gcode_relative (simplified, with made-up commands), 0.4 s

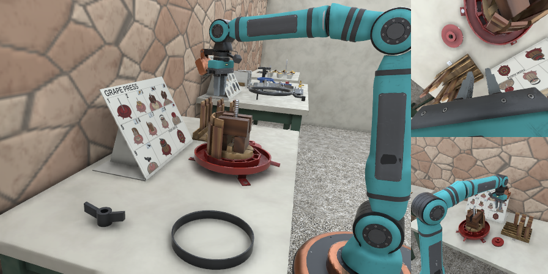R 645 -219 229, -1 0 -100, 44 90 0, 27. Base. Camera 465 961 418, 18 -94 -30, -98 -20 5

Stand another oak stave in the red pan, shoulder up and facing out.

G91 G1 X47.5 Y-75.6 Z-17.6 A0.1 B-0.5 C-38.4 S26.9
